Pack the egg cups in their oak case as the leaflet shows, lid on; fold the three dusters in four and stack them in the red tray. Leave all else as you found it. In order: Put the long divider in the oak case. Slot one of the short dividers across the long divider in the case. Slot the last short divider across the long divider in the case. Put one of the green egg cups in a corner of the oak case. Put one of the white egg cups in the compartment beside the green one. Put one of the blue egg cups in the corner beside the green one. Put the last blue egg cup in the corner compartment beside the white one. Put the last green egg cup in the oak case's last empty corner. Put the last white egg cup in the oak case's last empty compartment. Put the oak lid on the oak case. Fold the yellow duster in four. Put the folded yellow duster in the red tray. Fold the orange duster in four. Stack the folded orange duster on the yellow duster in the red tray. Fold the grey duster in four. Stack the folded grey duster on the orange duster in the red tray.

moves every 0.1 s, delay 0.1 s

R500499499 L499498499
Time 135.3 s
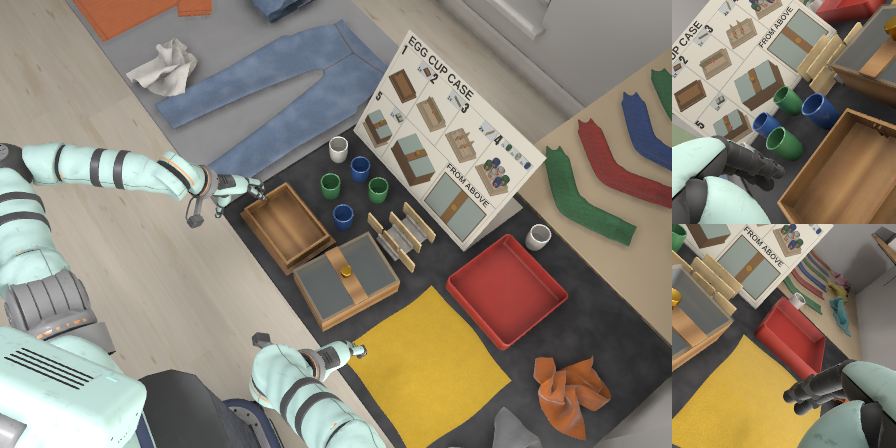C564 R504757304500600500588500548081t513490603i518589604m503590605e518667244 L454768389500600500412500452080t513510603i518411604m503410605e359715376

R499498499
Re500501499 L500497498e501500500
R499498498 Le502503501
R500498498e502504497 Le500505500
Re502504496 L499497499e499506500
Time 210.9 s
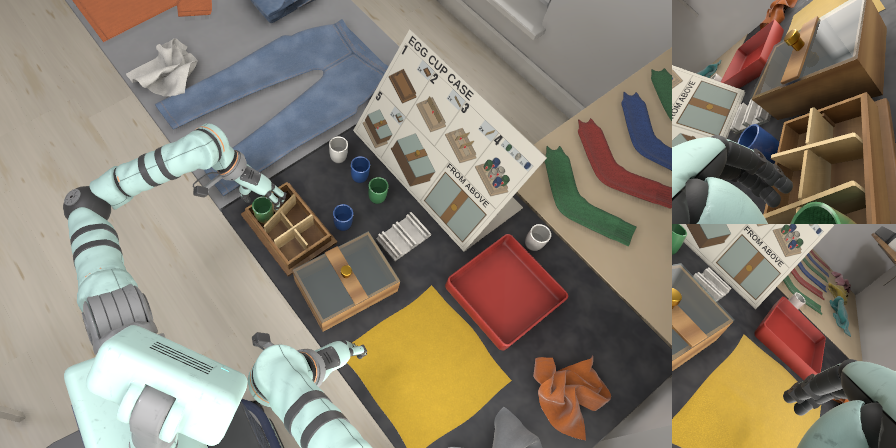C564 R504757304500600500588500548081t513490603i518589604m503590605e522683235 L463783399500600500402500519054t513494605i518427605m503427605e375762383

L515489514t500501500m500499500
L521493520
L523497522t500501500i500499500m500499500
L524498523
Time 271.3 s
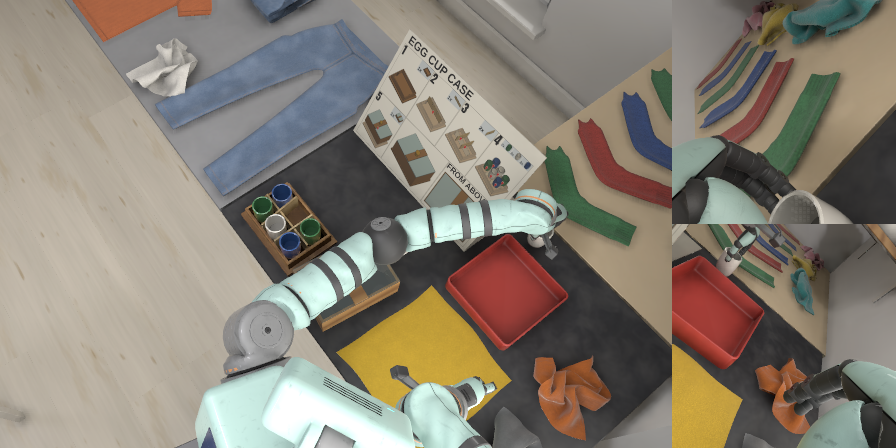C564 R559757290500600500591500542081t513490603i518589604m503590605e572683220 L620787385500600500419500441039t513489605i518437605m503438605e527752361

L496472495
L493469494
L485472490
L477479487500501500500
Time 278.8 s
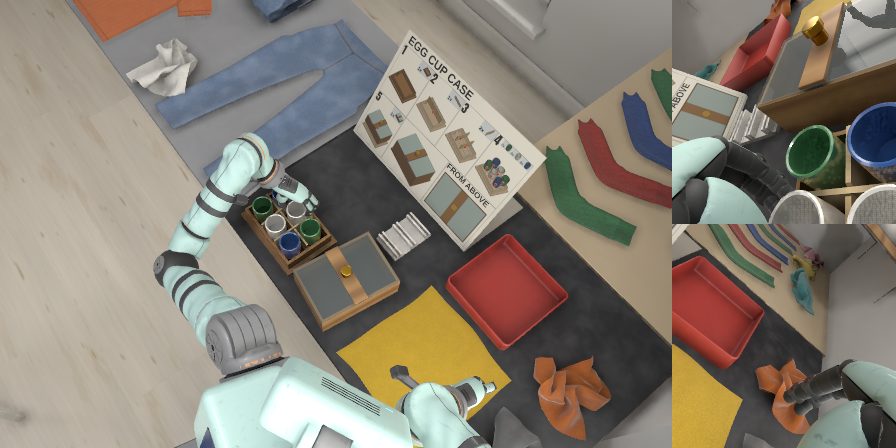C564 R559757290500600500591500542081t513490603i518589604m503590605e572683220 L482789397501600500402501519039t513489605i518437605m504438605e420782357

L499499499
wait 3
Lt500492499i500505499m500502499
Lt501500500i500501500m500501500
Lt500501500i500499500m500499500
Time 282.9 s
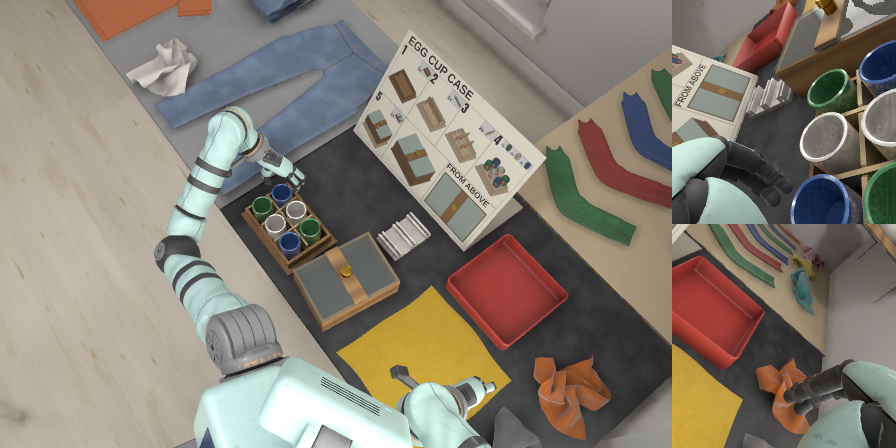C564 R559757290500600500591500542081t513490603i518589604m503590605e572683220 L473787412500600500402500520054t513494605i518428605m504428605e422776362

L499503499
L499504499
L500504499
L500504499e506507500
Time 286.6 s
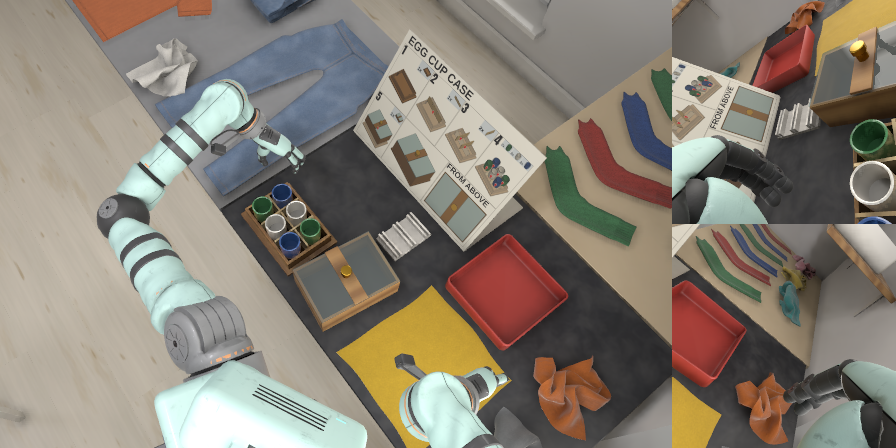C564 R559737290499600500591501542081t513490603i518589604m503590605e566663217 L474764411499600500402499519054t513494605i518427605m504428605e408734363

hold
L502498493500502499500
L507498486500504499500t500499500
L513499479500507500500t500495500i500503500m500502500
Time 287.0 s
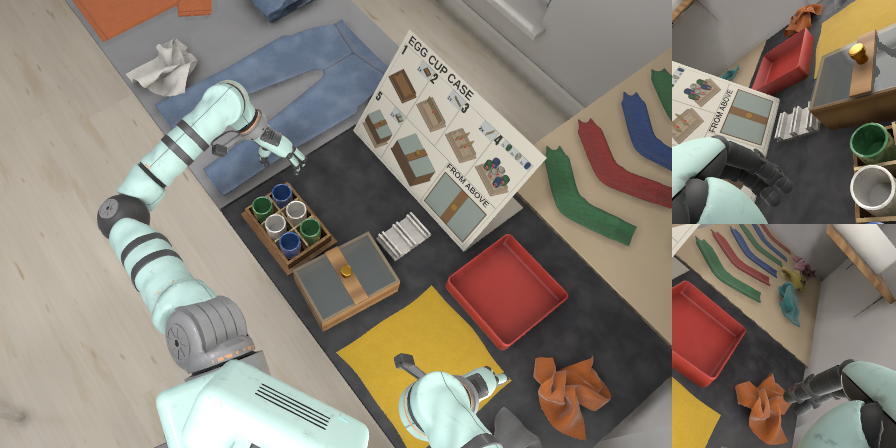C564 R559737290500600500591500542081t513490603i518589604m503590605e566663217 L475764409500600500402500521054t513494605i518427605m504428605e408734362

L516500475500509500500t500498500i500502500
L516500474500509500500t500496500i500503500
L516500473500509500500t499500500i500501500
L516500473500509499500t500501500
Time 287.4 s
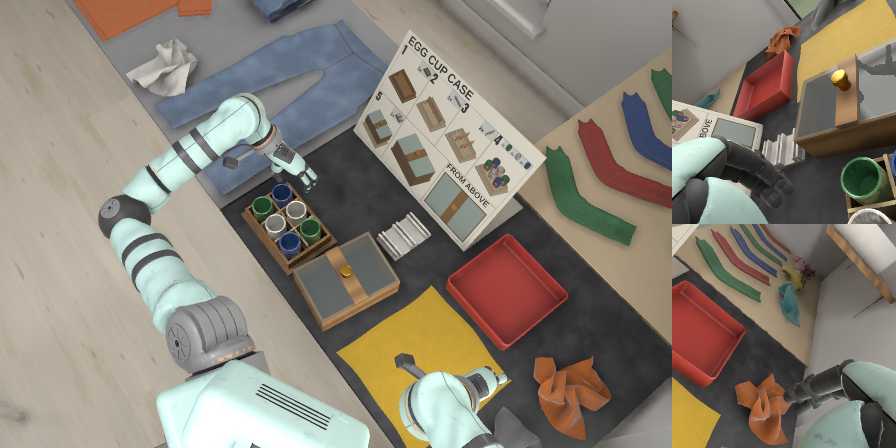C564 R559737290500600500591500542081t513490603i518589604m503590605e566663217 L483765398499600501406499535048t513491605i518430605m504429605e408735362

L516500473499509499500t500499500
L516500474499509499500t501500500m500501500
L517500474500509500500t501500500m499500500
L517500473500509500500t500496500i500503500m500502500
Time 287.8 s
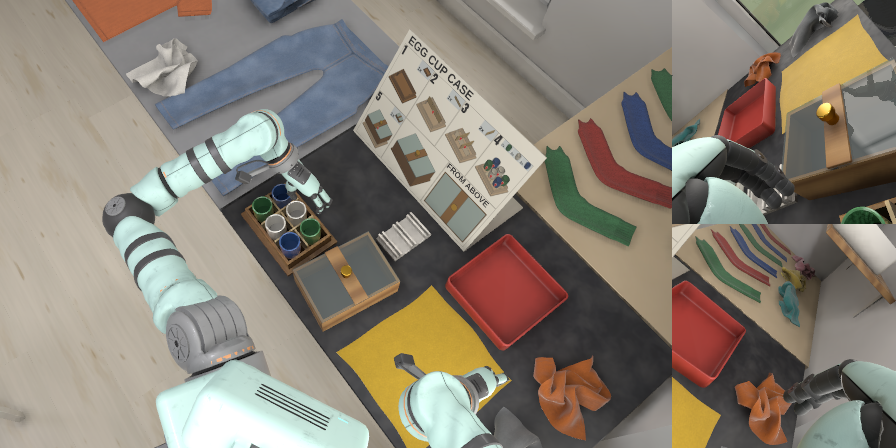C564 R559737290500600500591500542081t513490603i518589604m503590605e566662217 L490766388500600500411500546048t513491605i518430605m504430605e410735363

L516500473499509499500t500499500i500502500m500502500
L516500473499509499500t500496500i500503500
L516500473500509499500t499500500i500501500m500502500
L516500473500509499500t500497500i500502500
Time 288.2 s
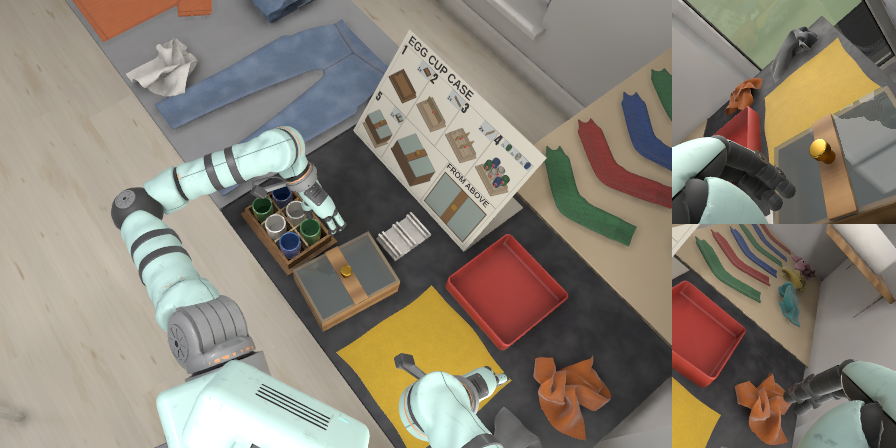C564 R559737290500600500591500542081t513490603i518589604m503590605e566662217 L498767377500600500419500558043t513488605i518433605m503431605e413734366

L516501474499509500500t499500500i500501500m500501500
L516503474499508500500m500501500e517502509
L516505474500508499500t500501500
L513509476500508499500
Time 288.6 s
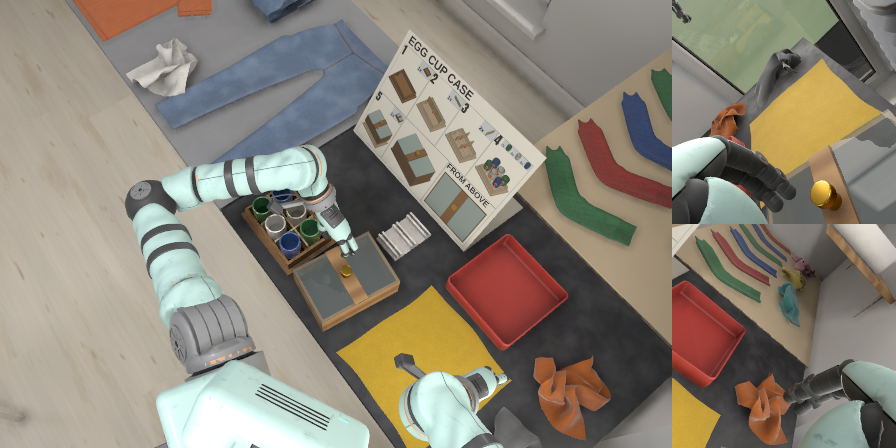C564 R559737290500600500591500542081t513490603i518589604m503590605e566662217 L505769365500600500427500568042t512488605i518434605m503433605e419734370

L510512479500508499500
L507511484500506499500
L505508489500504499500
L502504494
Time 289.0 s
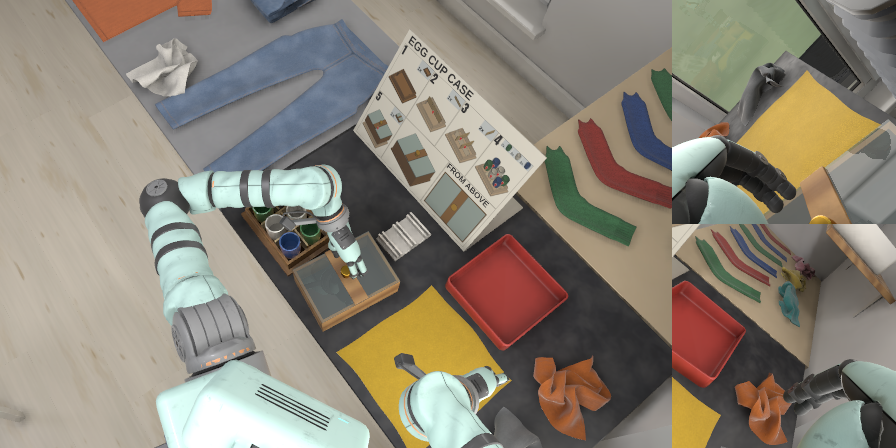C564 R559737290500600500591500542081t513490603i518589604m503590605e566662217 L510774358500600500435500576042t513488605i518434605m503433605e424737372

hold
hold
hold
L499500499
L500503499500500501500
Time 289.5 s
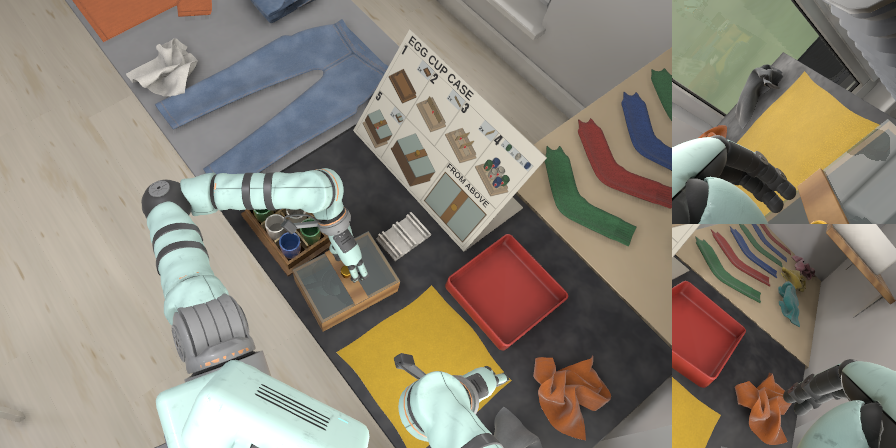C564 R559737290500600500591500542081t513490603i518589604m503590605e566662217 L510775357501600500435501576042t513488605i518434605m503433605e425738372

L500507499
L500509499
L499509498
L499507498500500500500
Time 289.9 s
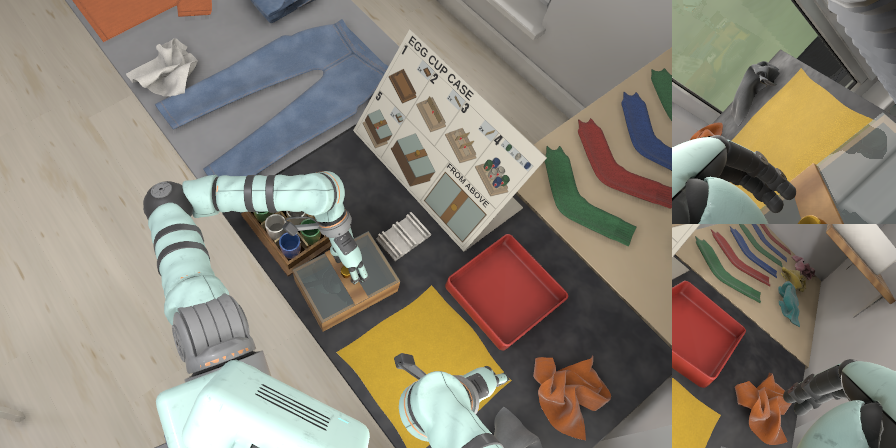C564 R559737290500600500591500542081t513490603i518589604m503590605e566662217 L511779357500600500435500576042t513488605i518434605m503433605e425739372

L499505499
L500504499
hold
hold
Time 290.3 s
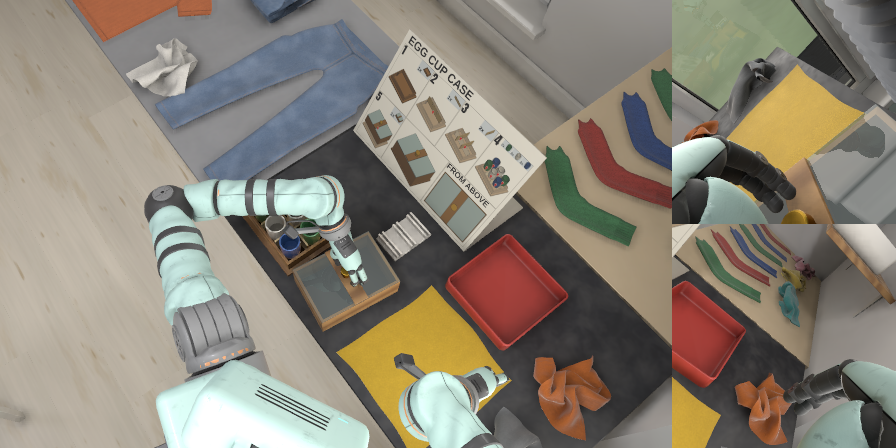C564 R559737290500600500591500542081t513490603i518589604m503590605e566662217 L510782357500600500435500576042t513488605i518434605m503433605e425742371

L499498499
hold
Lt500497500i500503500m500503500
Lt500495500i500505500m500505500
Li500505500m500505500
Lt500495500i500505500m500505500
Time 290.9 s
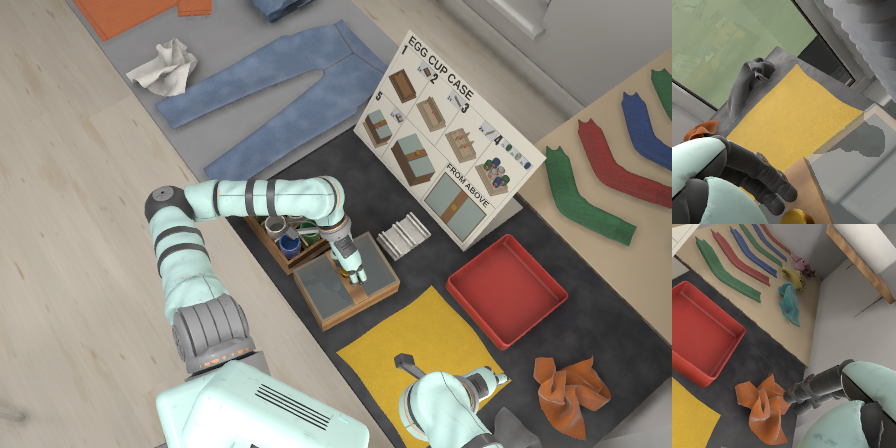C564 R559737290500600500591500542081t513490603i518589604m503590605e566662217 L510782357500600500435500576034t513484605i518438605m504437605e425742371

Lt500495500i500505500m500505500
Li500505500m500505500
Lt500495500i500506500m500505500
Lt500495500i500506500m500505500
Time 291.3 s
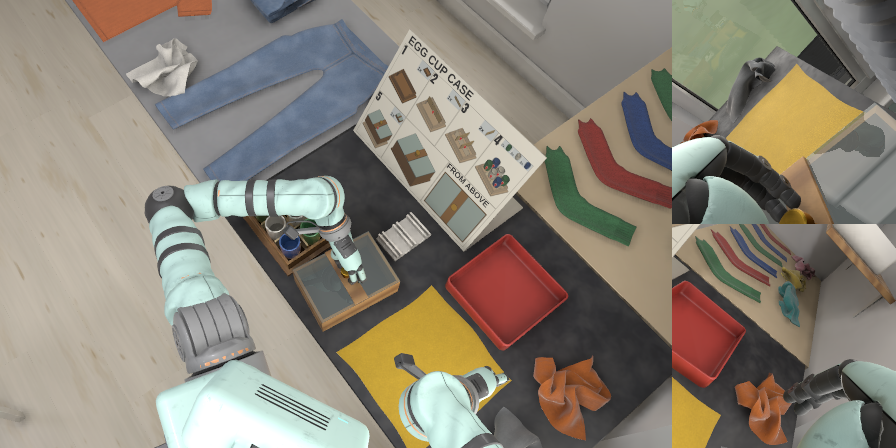C564 R559737290500600500591500542081t513490603i518589604m503590605e566662217 L510782357500600500435500576024t513480605i518444605m504443605e425742371

Lt500500499i500506500m500505500
Lt500501500i500506500m500505500
Li500501500m500505500
Lm500506500
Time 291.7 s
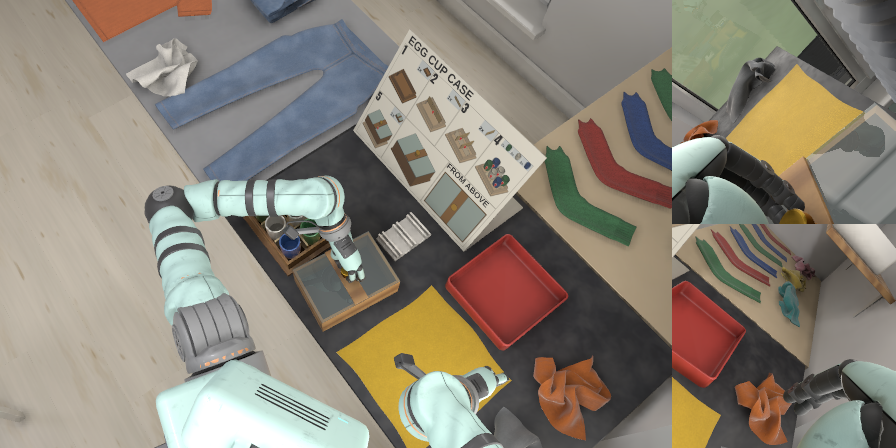C564 R559737290500600500591500542081t513490603i518589604m503590605e566662217 L511782357500600500435500576020t513481605i518448606m504448606e425742371

Lt501486497i499509497m500503498
Lt502476493i499516494m500505497
Lt502474491i499517493m500506496
Li499518493m500508496
hold
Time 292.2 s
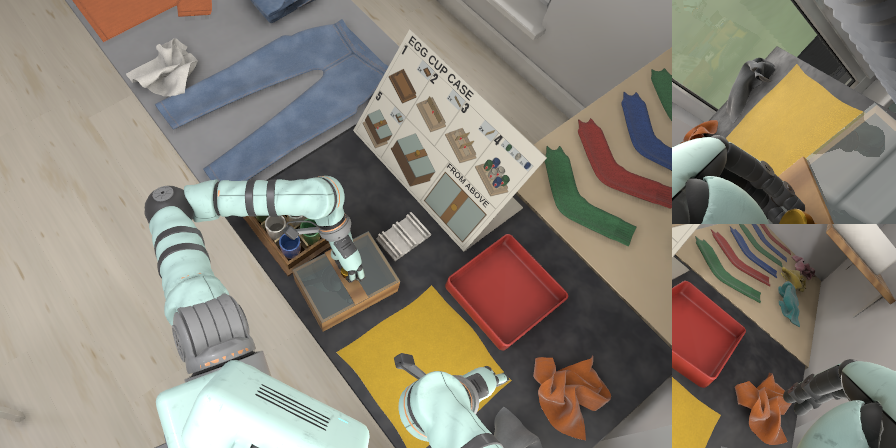C564 R559737290500600500591500542081t513490603i518589604m503590605e566662217 L510782357500600500435500576016t512478604i517449606m503449605e425742371

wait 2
R500499499 L500496499
L500494499
L500491499t503474490i500519492m501508496
L499488498t503471489i500521491m501509496
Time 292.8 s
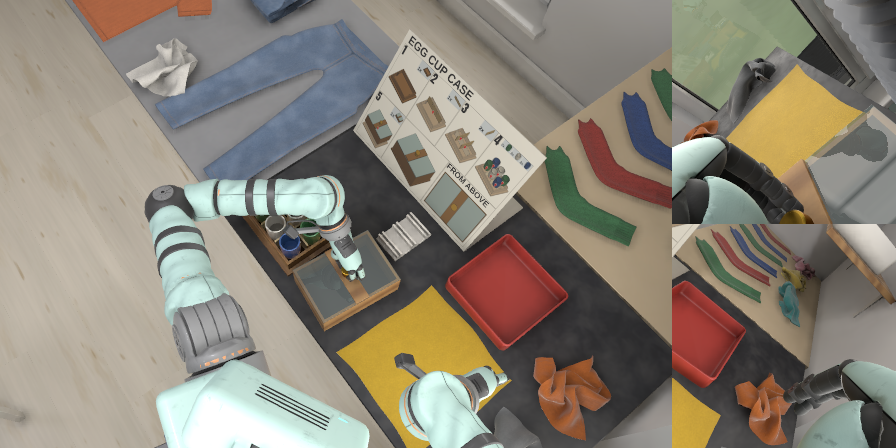C564 R559737290500600500591500542081t513490603i518589604m503590605e566662217 L511782357500600500435500576016t512478604i516449606m502450605e425741372

L499483498t504468486i502524489m502511495
L499478498t503467485i502525488
L499473498i498522489
L499471499m500512494
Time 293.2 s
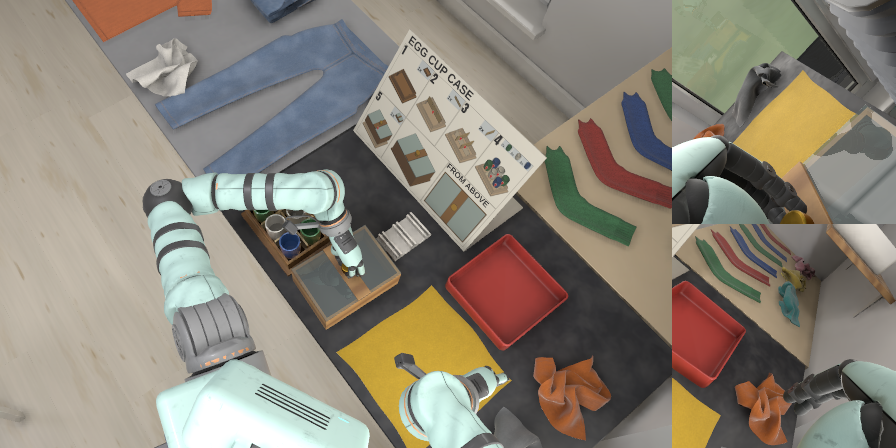C564 R559737290500600500591500542081t513490603i518589604m503590605e566662217 L510775357500600500435500576015t512478604i518451606m504449605e425737373

L500471499e503487504
L500472499
L499477499
L499485498
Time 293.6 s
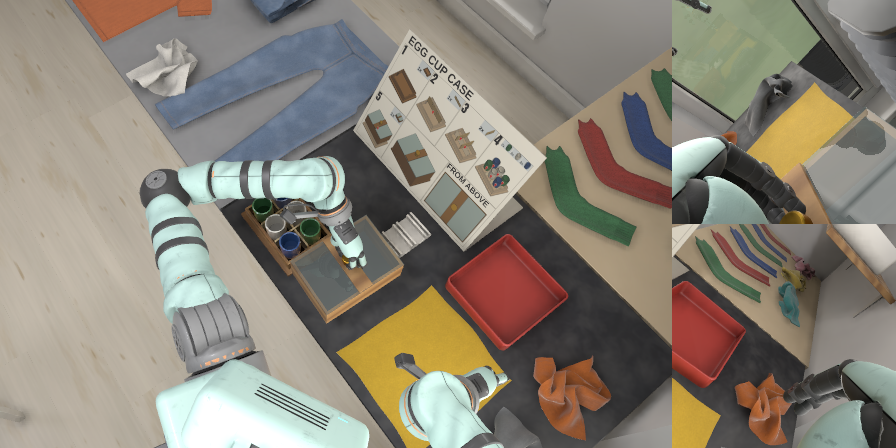C564 R559737290500600500591500542081t513490603i518589604m503590605e566662217 L511764357500600500435500576015t512477604i518451606m503449605e426730374

L500491498
hold
hold
hold
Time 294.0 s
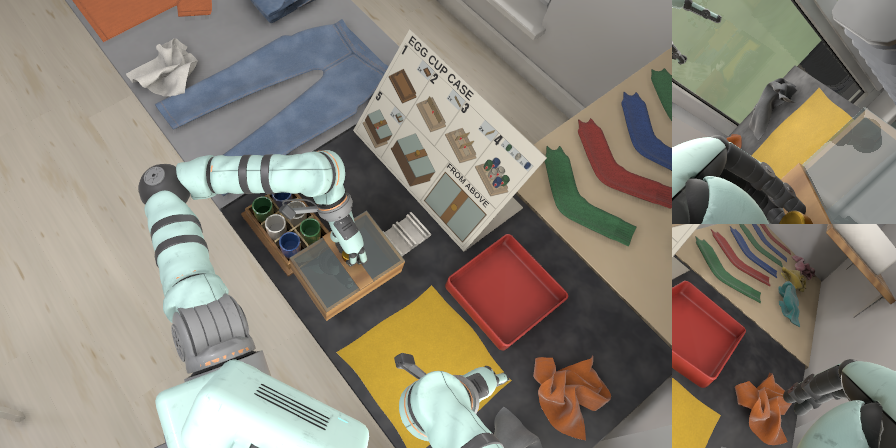C564 R559737290500600500591500542081t513490603i518589604m503590605e566662217 L511760357500600500435500576015t512477604i517451606m502449605e426728375

L497496501500497500500
L495495503500494500500
L494494504500491500500
L493494505500489500500
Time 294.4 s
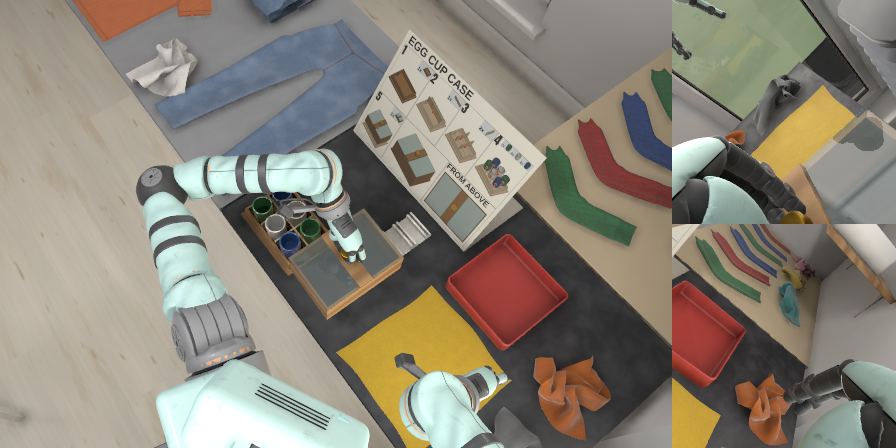C564 R559737290500600500591500542081t513490603i518589604m503590605e566662217 L510760358500600499432500573015t512477604i517451606m502449605e424728374

L492494507500488500500
L491495508500488500500
L491496507501488500500
L491497507501488500500
